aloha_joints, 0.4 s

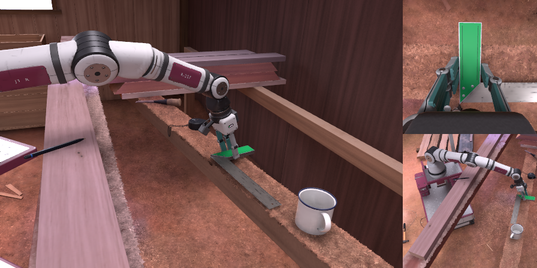R joints -39 77 30 41 -34 48 7, 817 610 34, 18 28 -94, 81 -58 -1, 40. Torso joints 360. Camera 1121 -313 532, -37 83 -42, 91 42 3
[-0.688, 1.346, 0.521, 0.722, -0.587, 0.832, 0.127, 0.33, 0.360]

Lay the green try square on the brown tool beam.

[-0.695, 1.364, 0.516, 0.706, -0.589, 0.827, 0.125, 0.25, 0.360]
